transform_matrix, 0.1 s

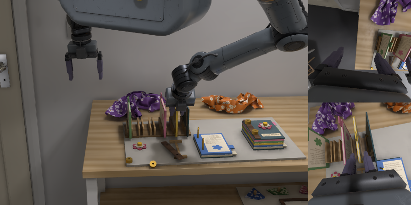R 428 92 115, 51 35 -79, 56 -83 0, 26. L 318 397 227, 7 -2 -100, 46 -89 5, 94. Base. Camera -886 -515 731, 82 43 -38, 47 -88 1
right matrix: 0.650 0.565 0.508 0.428 0.447 -0.825 0.345 0.092 0.615 0.003 -0.789 0.115; gripper: 0.026
left matrix: 0.885 0.461 0.068 0.318 0.463 -0.886 -0.020 0.397 0.051 0.050 -0.997 0.227; gripper: 0.094
base: 0.000 0.000 0.000

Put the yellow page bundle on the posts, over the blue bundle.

right matrix: 0.650 0.564 0.509 0.428 0.446 -0.826 0.345 0.091 0.615 0.002 -0.789 0.114; gripper: 0.000
left matrix: 0.885 0.461 0.068 0.318 0.463 -0.886 -0.021 0.397 0.051 0.050 -0.997 0.227
